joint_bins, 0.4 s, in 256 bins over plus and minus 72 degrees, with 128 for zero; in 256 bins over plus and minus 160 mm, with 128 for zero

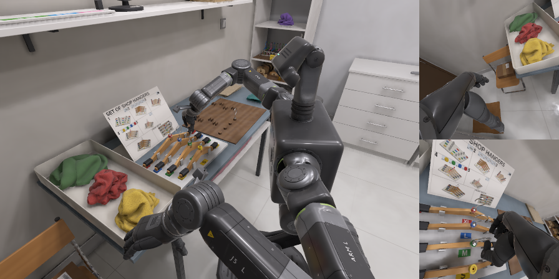R joints 112 54 -110 119 63 -96 115, 464 -290 199, 0 0 -100, 63 -78 0, 10, tips 18 29 106, 18 65 108, 6 44 74, -10 40 66, -21 39 60. L joints 66 101 -42 131 87 -71 36, 355 383 294, 0 0 -100, -100 0 0, 96, tips 15 12 123, 21 -106 124, 4 -106 125, -13 -107 122, -28 -104 102. Torso joints 250. Base. Camera 186 653 806, 15 -81 -57, -98 -18 0

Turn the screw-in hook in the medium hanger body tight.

130 154 127 132 129 181 39 28 128 128 128 128 128 128 128 128 128 128 128 128 128 128 128 128 128 128 128 128 128 128 255 128 128 128 128 128 128 128 128 128 128 128 128 128 128 128 128 128 128 128
